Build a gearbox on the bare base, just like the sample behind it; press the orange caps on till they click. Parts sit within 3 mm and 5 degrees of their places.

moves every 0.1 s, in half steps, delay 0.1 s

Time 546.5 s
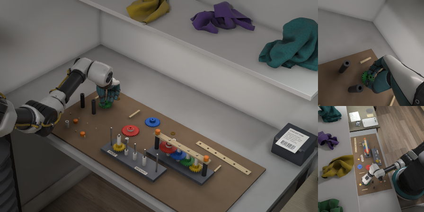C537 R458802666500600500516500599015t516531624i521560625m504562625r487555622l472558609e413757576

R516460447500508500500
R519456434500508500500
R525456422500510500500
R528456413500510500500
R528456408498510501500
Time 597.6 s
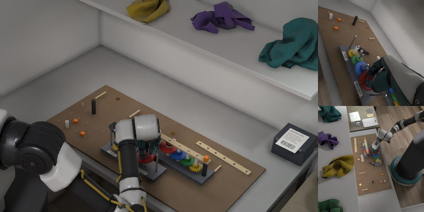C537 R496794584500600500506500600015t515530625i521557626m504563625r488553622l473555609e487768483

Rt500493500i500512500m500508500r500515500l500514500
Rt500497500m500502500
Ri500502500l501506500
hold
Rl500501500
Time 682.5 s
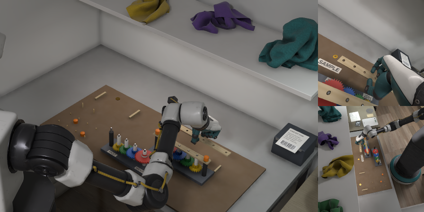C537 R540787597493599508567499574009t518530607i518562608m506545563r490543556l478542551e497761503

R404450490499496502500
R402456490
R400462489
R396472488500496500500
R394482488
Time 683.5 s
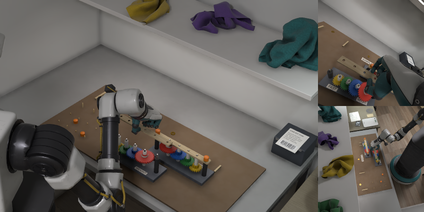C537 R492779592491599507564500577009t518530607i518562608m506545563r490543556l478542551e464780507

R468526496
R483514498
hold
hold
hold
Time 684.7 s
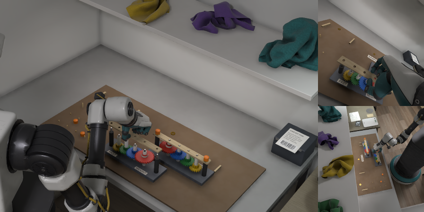C537 R487784592491599507563500577009t518530607i518562608m506545563r490543556l478542551e458782506

R498512501
R498510501t498504497
R498504501
R498500499
R498498499500498500500
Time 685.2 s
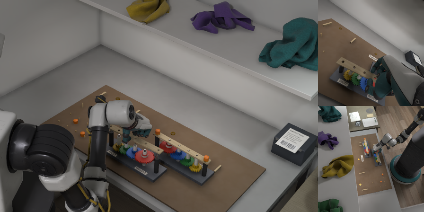C537 R487787592490599508562500578009t517530606i518563608m506545563r490543556l478542551e459782504

hold
hold
R498496499502506501500
R498496499502510501500
R498496499501508502500
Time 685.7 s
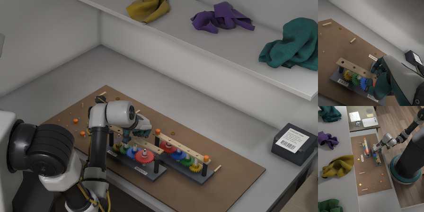C537 R487787592490599509565500576009t517530606i518563608m506545563r490543556l478542551e459782504

R496494499501504502500
hold
R498496499500502500500
hold
hold
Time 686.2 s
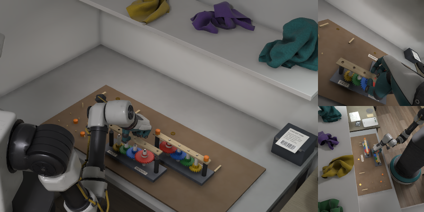C537 R487787593489599509566500575009t517530606i518563608m506545563r490543556l478542551e458782504

hold
R498498499
R498502499
R499504498499502498500
R499504498
R498506499
R498506499
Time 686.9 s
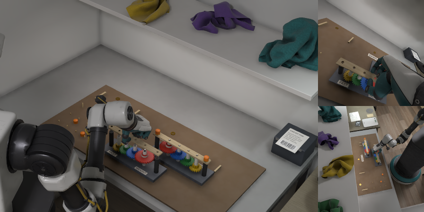C537 R487788592490599509567500574009t517530606i518563608m506545563r490543556l478542551e457783504

R498506499
R498508499
R498508499
R498506499
R498506499
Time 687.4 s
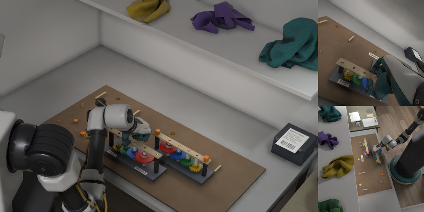C537 R487791593490599509567500574009t516530606i518563609m506545563r490543556l478542551e457783503

R498506499
R498504499
hold
R498498499
hold
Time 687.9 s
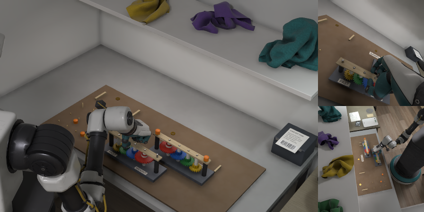C537 R487793592490599509567500574009t516530606i518563608m506545563r490543556l478542551e456783502

hold
Rt500502499i501496498
Rt500500501i500499500
Rt500498500i500502500
Rt499495500i499504500
Rt499492501i499508500m500499503r500499502l500499501
Rt500495500i499506499m500500506r501496503l501497503
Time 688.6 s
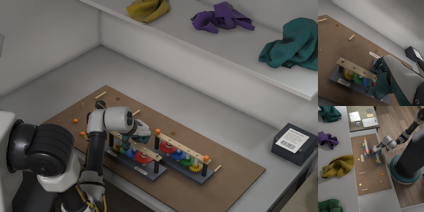C537 R487793592490599509567500574014t516527607i517566609m506545563r490543556l478542551e456783502

Rt501499499i500503499m500499507r500499505l501498505
Rt501501499m500500506r500499504
Rm500500505r500501505l500500502
Rl500500502
R506486507499500498500m500500502r500500503
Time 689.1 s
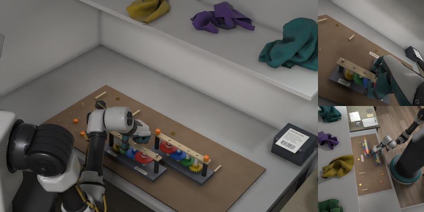C537 R487793592490599509567500574019t517524606i517570608m506544573r490541563l478539556e456783502

R515468519497504497500r500500502l501500502
R532460535497508497500
R548466552497512497500r500499501l500500502
R564480564499516498500r500499501
R570492571500516500500l500500501
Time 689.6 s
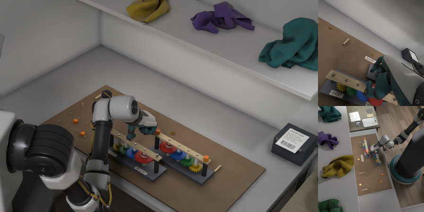C537 R495787601492599507572500570018t517524606i517570608m506544574r490540565l479539559e462777515

R570504571500516500500
R567514569501518498500
R565526566501516498500
R559534561501514498500
R551538553502512499500
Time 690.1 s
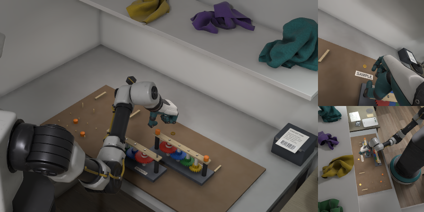C537 R515791620493599508581501558018t517524606i517570608m506544574r490540566l478539559e468765532

R540540543502510499500
R531540531503508497500
R521536524503506497500
R512526513501504498500
R503510505
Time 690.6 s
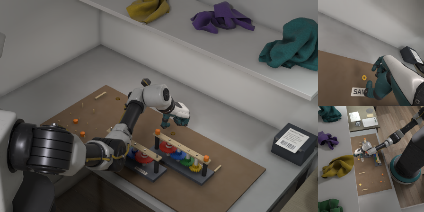C537 R524802630494599509586501552018t517524606i517570608m506544574r490540566l478539559e469755541

hold
hold
hold
R495512497
R493528498
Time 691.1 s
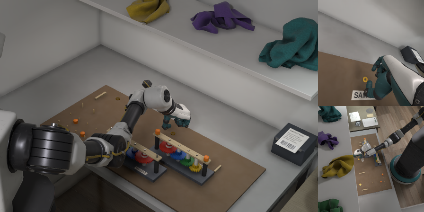C537 R525803630495599509586500551018t517524606i517570608m506544574r490540566l478539559e468755541

R493536498
R496530499
R498524499
R498514499
R497504497
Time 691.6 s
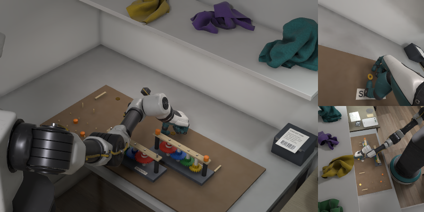C537 R524812630495599509586500551018t517524606i517570608m506544574r490540566l478539559e467755542

R497498497
hold
hold
Rt501505500i500495500
hold
hold
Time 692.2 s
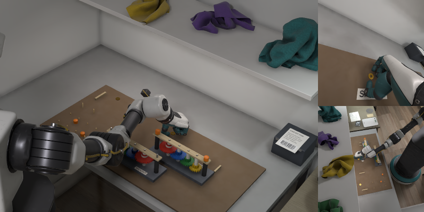C537 R524812630495599509586500551015t517526606i517568607m506544574r490540566l478539559e467755542

Ri500495500
hold
Rt500502500i501495500
Rt500503500i501495500
hold
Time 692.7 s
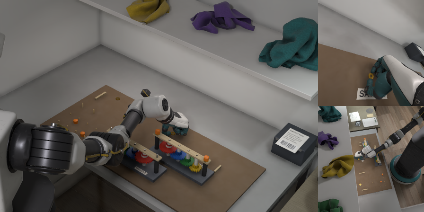C537 R524813630495599509586500551008t518530606i518561607m506544574r490540566l478539559e467755542

Rt500503501i500496501
Rt500500499i500499500
R497500497t500503498i500497498m500500498r500500498l500500498
Rt501504498i501496497m500500497r500500497l501500497
R497498497m500500497r500500497
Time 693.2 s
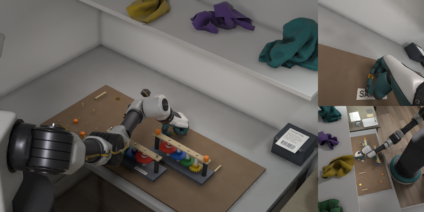C537 R524812630495599509586500551006t517531606i518560608m506544573r490540565l478539558e467755542

Rt500503498m500500497r500500497l501501497
Rm500500497r500500497
Rm500500497r500500497l500501498
Rm500500497r500500497l500500498
R498488499
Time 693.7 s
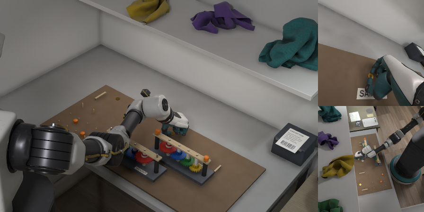C537 R524812630495599509586500551005t518532606i519560608m506544568r490540560l479540554e467755542

R499476498501500502500m500500497r500501497l500501498
R499460496
R497446490
R493434481500502500500m500501498r499501499l500501499
R490424470
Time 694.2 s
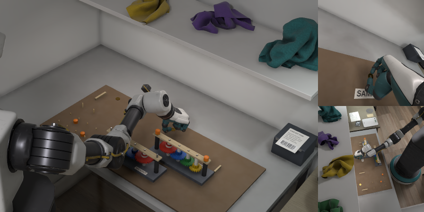C537 R524804629494599509586500551005t518532606i518560608m506544564r490541557l478541552e468758539

R486422452
R481424433500502500500r500502499
R477432417
R473442410498504501500
R471456404
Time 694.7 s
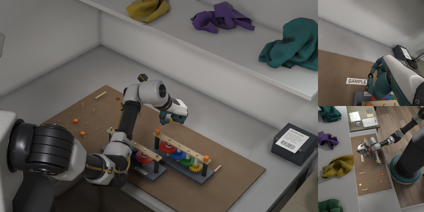C537 R519786613495599510587500549006t518532606i518560608m506545563r490543556l478542551e472768525

R470468400499504502500
R472480400
R473488402498504501500
R473498410
R476508422
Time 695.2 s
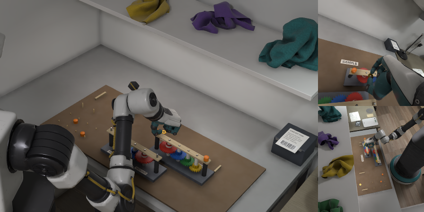C537 R512780588495599510589500546006t518532606i518560608m506545563r490543556l478542551e478775502

R482514437501502502500
R485516450
R490512468
R494506485498500501500
hold
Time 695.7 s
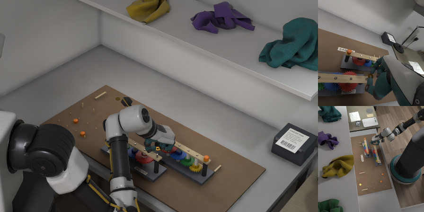C537 R508784574494599511589500545006t518532606i518560608m506545563r490543556l478542551e482776488

hold
R498496501
R498498501
R499504502
R499508502
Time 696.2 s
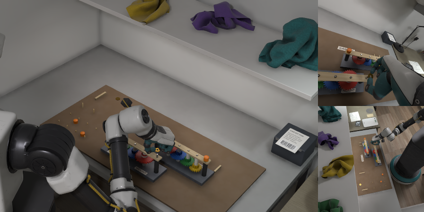C537 R508784574494599510589501545006t518532606i518560608m506545563r490543556l478542551e482776488

R499508502499500498500
R499508502
R498508501
R498508499
R498508499
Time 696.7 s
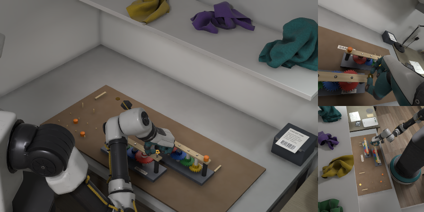C537 R508787575495599509589500545006t518532606i518560608m506545563r490543556l478542551e480777488

R498508501
R498508501
R498508499
R498508499
R498508501
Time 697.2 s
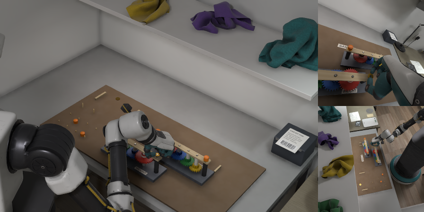C537 R508790575495599510589500545006t518532606i518560608m506545563r490543556l478542551e479778487

R498504501
R498500499
hold
R498498501
hold
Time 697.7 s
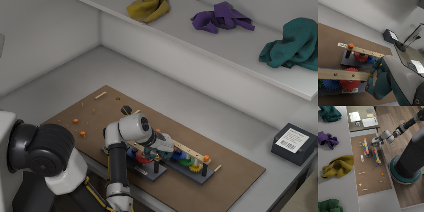C537 R508792575495599510589500545006t518532606i518560608m506545563r490543556l478542551e478778486

hold
Rt499501499i500497498
Rt500501500i500499500
Rt500498500i500502500
R498496499t500495502i500504500
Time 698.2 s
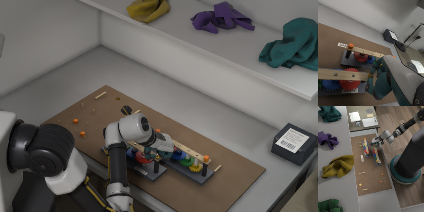C537 R508792575495599510589500545006t517532606i518560608m506545563r490543556l478542551e478778486

Rt500493500i499508500m500500502r500499501l500499501
Rm500499506r500499502l500500503
Rm500500506r500498506l501498505
Rm500500506r500499504l500499503
Rm500500505r500499507l501498504
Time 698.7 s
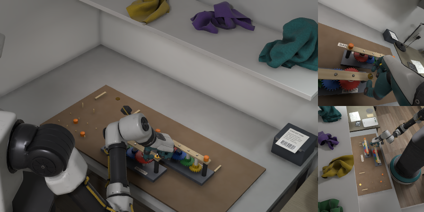C537 R508792575495599510589500545017t518525606i517568608m506544569r490541560l478540555e478778486

Rm500499504r500499505l501499504
R493488504500498500500r500499503l501499503
R481470515500490500500m500500501r500500501l500500502
R468458527500480500500m500500501r500500501
R453462541500472500500
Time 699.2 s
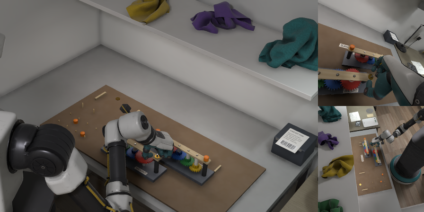C537 R506788577495599509587500550016t518525606i517568608m506544574r490540565l479539559e476778491

R442472548500466500500
R437480553500464500500
R437486553500462500500
R437490553502460499500
R437494553502462499500
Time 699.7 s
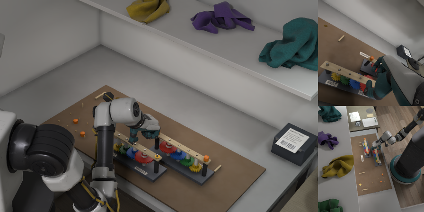C537 R491783591492599507567500575016t518525606i517568608m506543574r490540566l479539560e462781506

R437498553500462500500
R435500554500462500500
R435502552501462502500
R437504551502462501500
R437506551502462499500
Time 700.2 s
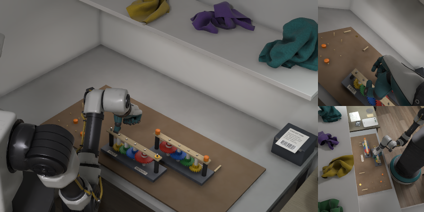C537 R475784605490599503536501593016t518525606i517568608m506543574r490540566l479539560e450778518

R435508554500462500500
R435508554500462500500
R437512553502462501500
R437514551502462501500
R437518551500462500500
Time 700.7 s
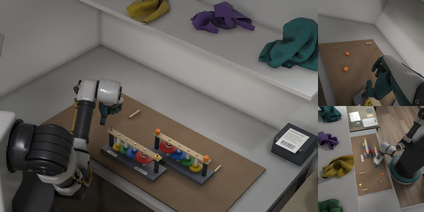C537 R458787620489599500501500600016t518525606i517568608m506543574r490540566l479539560e442773529

R437520551500462500500
R437524551502462499500
R438526549502464499500
R442528546502466501500
R449528542502470501500
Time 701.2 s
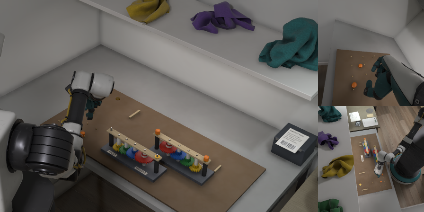C537 R442794634490599496467501594016t518525606i517568608m506543574r490540566l479539560e437763541

R460528535502476499500
R466524527500480500500
R474518519500486500500
R487508507
R496500499502498499500
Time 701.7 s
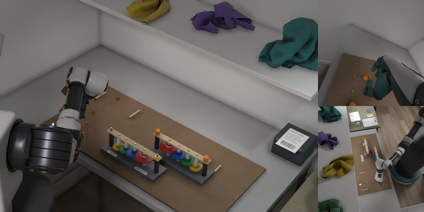C537 R433801642490599494449501586016t518525606i517568608m506543574r490540566l479539560e437755548

hold
hold
R498512499
R498528499
R497536497
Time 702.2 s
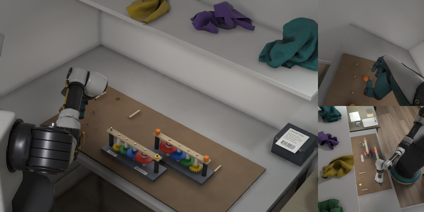C537 R433804642491599494449500586016t518525606i517568608m506543574r490540566l479539560e437755548

R499532496
R499526496
R499516498
R498506499
hold
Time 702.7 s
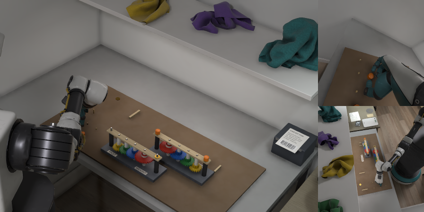C537 R433811642491599494449500586016t518525606i517568608m506543574r490540566l479539560e437755548

hold
hold
Rt500505500i500495500
hold
Ri501495500
Rt500502500i501495500
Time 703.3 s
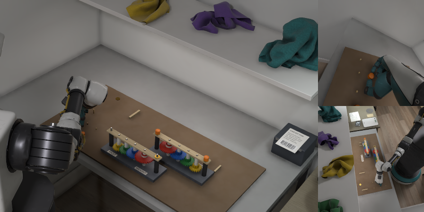C537 R433811642491599494449500586010t518529606i518564608m506543574r490540566l479539560e437755547

Ri501495500
Rt500502500i500495500
Rt500501500i500499500
Rt500502499i500497498m500500499r500500499l500500499
Rt500506497i501494496m500500497r500500497l501500497
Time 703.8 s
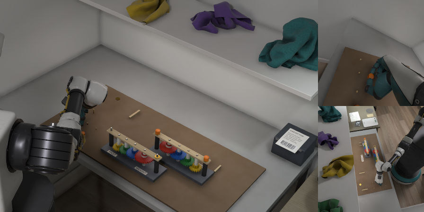C537 R433811642491599494449500586006t517530607i518560609m507543574r490540566l479539560e437755547

Rt501508496i502491495
Rm500500497r500500497l501501497
Rt501508496i502490495m500500497r500500497l501500497
Rm500500497r500500497l500500498
Rm500500497r500500497l500500498
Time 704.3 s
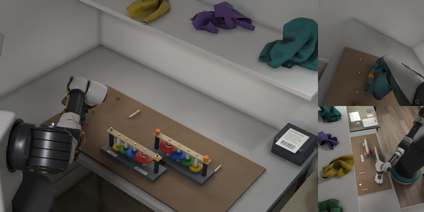C537 R433811642491599494449500586004t518533606i519559608m507544569r490540561l479539555e437755547

Rm500500497r500500497l500500498
R499490498
R501476498500502500500m500500497r500501498l500501498
R510466489500508500500
R521462478500514500500
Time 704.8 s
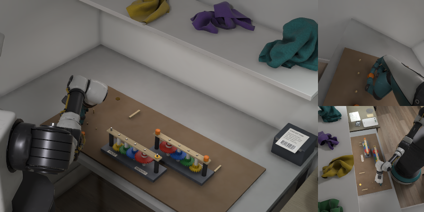C537 R433808642490599495450500587004t518533606i519559608m507544565r490540558l479540552e437757546

R535460466500520500500m500501498r499501499l500501499
R543454458500526500500
R550454452500532500500
R556452446500534500500r500501499
R560454445498536501500
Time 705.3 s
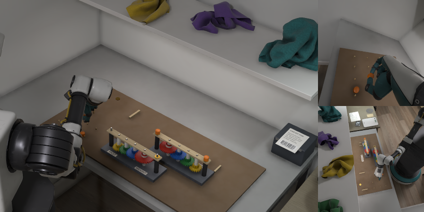C537 R444798632489599498472499596004t518533606i519559608m507545563r490541557l478541551e439769535

R560456445498536499500
R560458445498536499500
R560462443498538501500
R560464443498538501500
R560466445500536500500
